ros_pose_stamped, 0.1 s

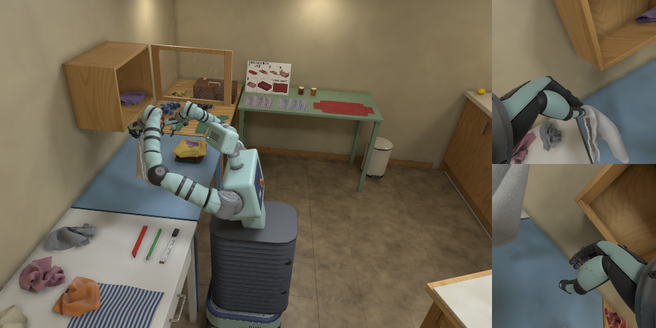R 516 -303 302, 21 1 -98, 98 8 21, 34, tips 13 16 104, 17 63 105, 4 63 105. L 585 -60 411, 10 -34 -94, -100 -3 -9, 0, tips 14 -31 106, 18 -44 106, 7 -43 106. Base. Camera -49 1387 1227, 6 -84 -54, -99 -10 5
right_pose: {position: {x: 0.5162, y: -0.3025, z: 0.3017}, orientation: {x: 0.675, y: 0.730, z: 0.076, w: 0.072}}
right_gripper: {position: 0.0340}
right_thumb: {thumb_x: 0.0129, thumb_y: 0.0161, thumb_z: 0.1042}
right_index: {index_x: 0.0175, index_y: 0.0626, index_z: 0.1049}
right_middle: {middle_x: 0.0039, middle_y: 0.0627, middle_z: 0.1055}
left_pose: {position: {x: 0.5852, y: -0.0603, z: 0.4108}, orientation: {x: 0.702, y: -0.689, z: 0.156, w: 0.089}}
left_gripper: {position: 0.0000}
left_thumb: {thumb_x: 0.0135, thumb_y: -0.0312, thumb_z: 0.1056}
left_index: {index_x: 0.0177, index_y: -0.0436, index_z: 0.1059}
left_middle: {middle_x: 0.0072, middle_y: -0.0434, middle_z: 0.1062}
base: {forward: 0.0000, left: 0.0000, turn_left: 0.000}

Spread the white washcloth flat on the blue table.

right_pose: {position: {x: 0.5162, y: -0.3026, z: 0.3017}, orientation: {x: 0.675, y: 0.730, z: 0.076, w: 0.072}}
right_gripper: {position: 0.0342}
right_thumb: {thumb_x: 0.0128, thumb_y: 0.0166, thumb_z: 0.1044}
right_index: {index_x: 0.0175, index_y: 0.0633, index_z: 0.1053}
right_middle: {middle_x: 0.0039, middle_y: 0.0631, middle_z: 0.1055}
left_pose: {position: {x: 0.5852, y: -0.0604, z: 0.4109}, orientation: {x: 0.702, y: -0.689, z: 0.156, w: 0.089}}
left_thumb: {thumb_x: 0.0163, thumb_y: -0.0626, thumb_z: 0.0905}
left_index: {index_x: 0.0157, index_y: -0.0228, index_z: 0.0960}
left_middle: {middle_x: 0.0041, middle_y: -0.0324, middle_z: 0.1001}
